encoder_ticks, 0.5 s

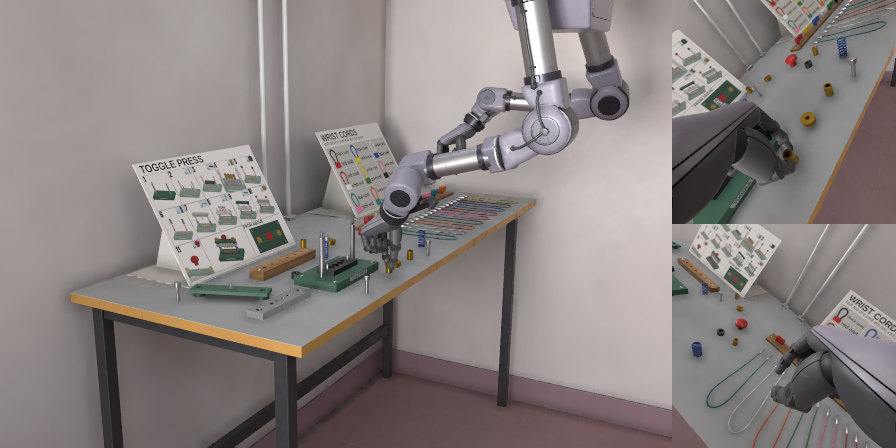R joints -23 22 119 31 -57 -5, 351 -299 181, -3 14 -99, 97 26 0, 7, tips 15 31 124, 22 62 126, 5 43 74, -11 40 66, -27 37 59. L joints -19 -3 94 26 -48 -44, 314 178 32, -5 -7 -100, -86 51 0, 2, tips 14 -35 124, 22 -59 126, 5 -44 64, -12 -41 57, -27 -39 52. Torso joints 674. Base. Camera -374 1612 496, 49 -84 -23, -87 -50 0
1785,2299,3400,2401,1394,1996,7,15,31,124,22,62,126,5,43,74,-11,40,66,-27,37,59,1832,2011,3122,2346,1498,1552,2,14,-35,124,22,-59,126,5,-44,64,-12,-41,57,-27,-39,52,674,0,0,2048

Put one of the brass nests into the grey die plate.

1785,2299,3400,2401,1394,1996,7,15,31,124,21,62,125,5,43,74,-11,40,65,-27,37,59,1812,1992,3217,2216,1489,1765,0,16,-43,122,21,-51,123,5,-45,63,-12,-42,56,-27,-40,51,674,0,0,2048
